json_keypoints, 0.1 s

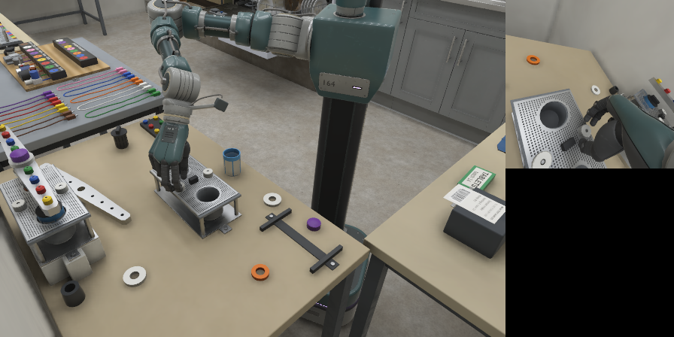R 501 -268 899, -2 -1 -100, 99 16 -2, 30, tips 15 25 124, 24 69 125, 6 69 125, -10 40 66, -21 39 59. Base. Camera 1062 175 1458, -73 -33 -60, -40 91 -1
{"arm": {"points": [502.6, -266.8, 1019.3, 476.1, -271.5, 899.7, 525.1, -263.8, 898.8], "thumb": [14.9, 24.6, 124.4], "index": [23.8, 68.9, 125.2], "middle": [6.2, 69.4, 124.9], "ring": [-9.6, 39.9, 66.1], "little": [-21.2, 39.0, 59.1]}, "base": [0.0, 0.0, 0.000]}

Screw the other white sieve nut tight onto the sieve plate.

{"arm": {"points": [504.1, -269.7, 1019.6, 480.0, -281.6, 900.0, 524.7, -258.4, 899.3], "thumb": [15.0, 24.2, 124.4], "index": [23.8, 69.0, 125.2], "middle": [6.2, 69.5, 124.9], "ring": [-9.6, 39.9, 66.3], "little": [-21.0, 39.0, 59.2]}}
